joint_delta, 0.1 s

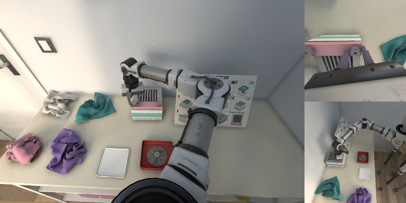R joints 33 96 -97 92 -84 83 45, 774 123 137, -1 0 -100, -24 97 1, 38. Torso joints 670. Base. Head 2 46. Camera 251 3 683, 70 3 -72, 4 -100 0

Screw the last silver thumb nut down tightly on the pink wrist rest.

R502491508504487506191500 E500500
